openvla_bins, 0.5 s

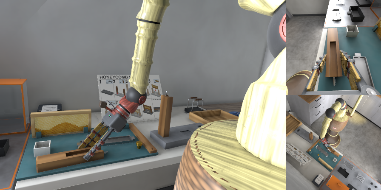R -207 208 692, -66 74 -16, -46 -23 85, 49. Base. Camera 1272, 7 -97 -24

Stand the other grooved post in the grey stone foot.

139 96 121 130 129 126 77 128 128 128
